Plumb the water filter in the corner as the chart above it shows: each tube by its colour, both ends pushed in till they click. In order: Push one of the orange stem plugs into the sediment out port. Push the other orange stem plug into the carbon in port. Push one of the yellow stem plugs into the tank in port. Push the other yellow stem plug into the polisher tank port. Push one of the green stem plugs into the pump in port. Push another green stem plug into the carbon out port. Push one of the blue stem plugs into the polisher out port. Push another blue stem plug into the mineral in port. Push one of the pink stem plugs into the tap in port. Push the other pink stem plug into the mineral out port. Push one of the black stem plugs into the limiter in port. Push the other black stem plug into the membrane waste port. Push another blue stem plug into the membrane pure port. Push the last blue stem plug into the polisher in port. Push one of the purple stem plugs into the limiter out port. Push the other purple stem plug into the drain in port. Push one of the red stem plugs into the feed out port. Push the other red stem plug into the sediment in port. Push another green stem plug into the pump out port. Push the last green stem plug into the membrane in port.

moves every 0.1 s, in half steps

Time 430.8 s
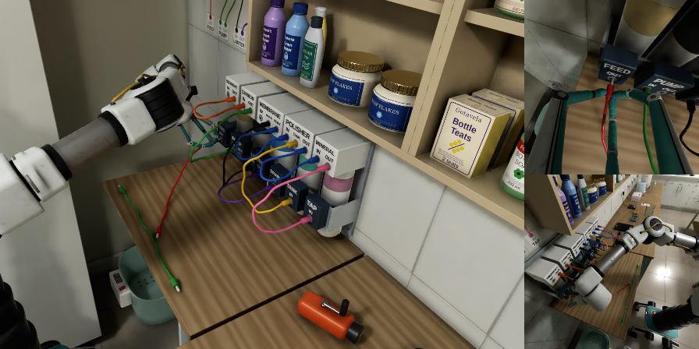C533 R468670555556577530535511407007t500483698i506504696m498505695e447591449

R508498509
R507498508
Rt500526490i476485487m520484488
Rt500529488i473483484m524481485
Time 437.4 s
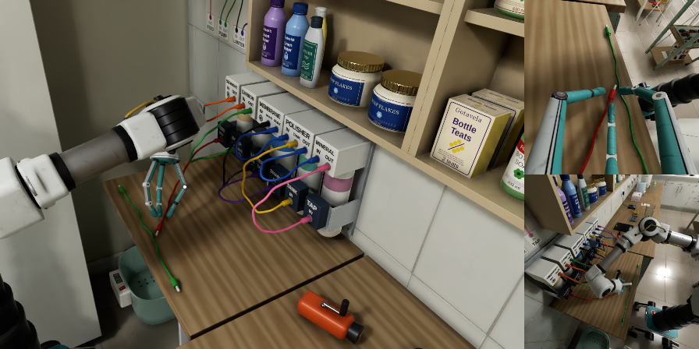C533 R441685477501577436401510510029t500479699i518511700m482510699e455597441

hold
hold
hold
R490512497501498498500
R485528494
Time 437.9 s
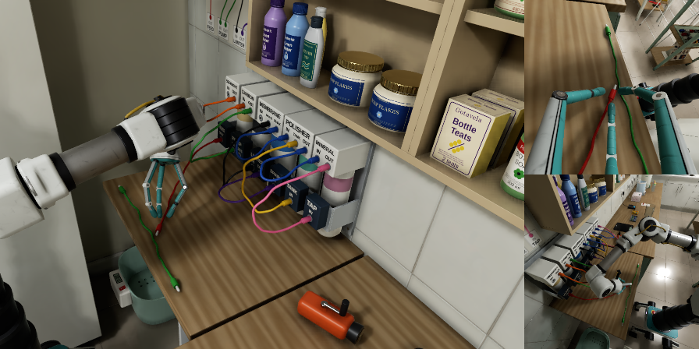C533 R440686477502577436401510509029t500479699i518511700m482510699e456598441

R481542489500494500500
R479548488
R483546490
R487540490500498500500t500502500i499499500m502499500
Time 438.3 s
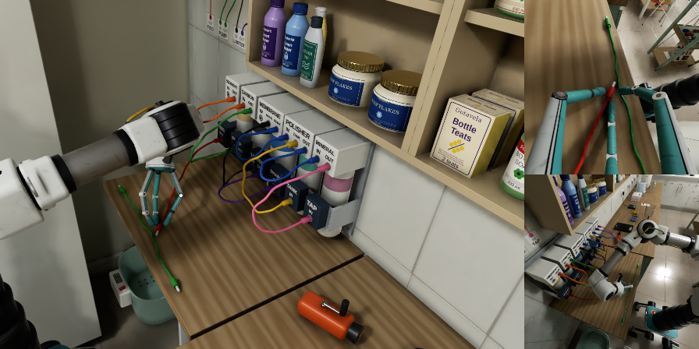C533 R438693475503577436401510507026t500479699i518511700m486508697e456601442

R493534489t500504499i494496498m500500501
R497528485t500510497i487492495m502498500
R499520481t500510497i486492496m500499502
R498516483t500512497i488493496m501496501
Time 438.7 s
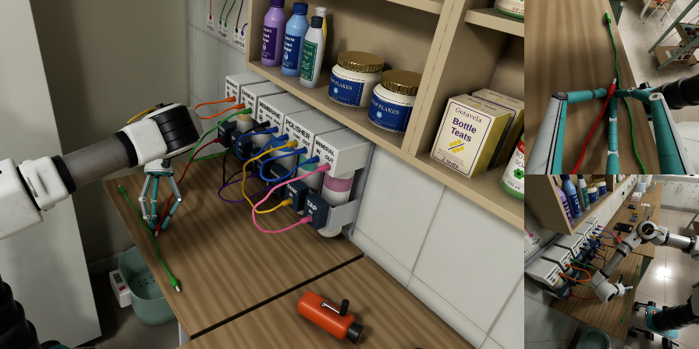C533 R437695475504577437401510507009t500483698i509505697m499504693e456602442

R497516485t500522492i478487489m513489494
Rt500533486i465480479m525482485
Rt500533486i465479479m525482485
Rm525481485
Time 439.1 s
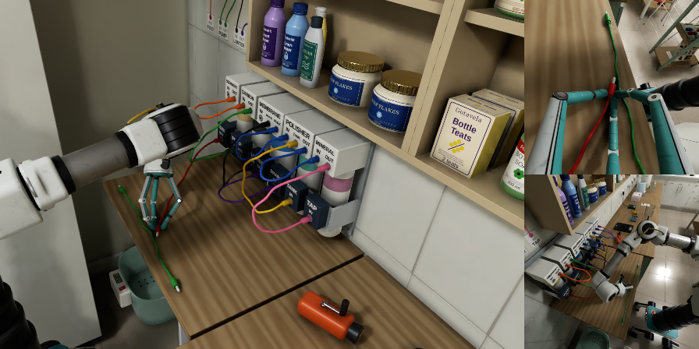C533 R438696474504577437401511506006t500485696i507505696m500505693e456602441

hold
hold
R504504493499500502500
R515496495
R528494495
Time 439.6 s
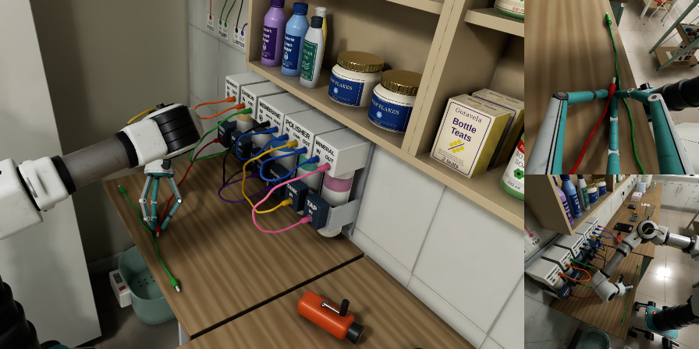C533 R438695473504577437401510506007t500486696i507506697m500505693e457602441

R540494498t500530488i466479480
R532494500t500522492i476484487m515486492
Rt500505500i496496498m496497502
Rt500493503i511504503m482505506
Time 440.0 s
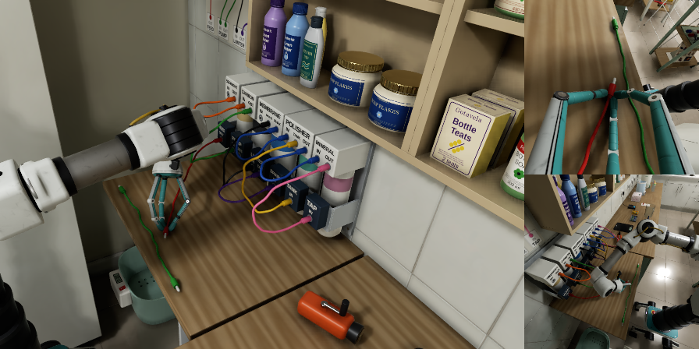C533 R444695473504577436401510506008t500484698i507506697m498505694e458602439

R500498500t500492503i514506503m480507506
Rt500492502i513506503m478507506
Rt500497501i505502501m476508506
Rt500500499i500500499m474509506
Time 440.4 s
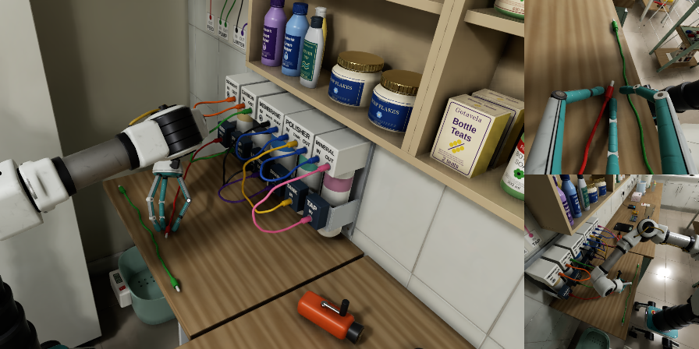C533 R444694473504577436401510506025t500476700i521512700m494507695e458602439

Rt500501499i499500499m471509506
Ri499500500m469510507
R495504504m467511506
R498492503m465511507
